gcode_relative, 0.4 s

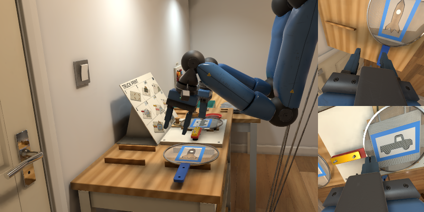R 431 -82 94, 17 0 -99, -9 -100 -1, 3. L 470 282 151, 29 5 -96, -96 2 -29, 54. Base. Camera 257 1170 443, 28 -93 -23, -96 -27 -6

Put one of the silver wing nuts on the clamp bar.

T1 G91 G1 X12.9 Y91.7 Z3.8 A-0.1 B7.3 C3.4 S0.0
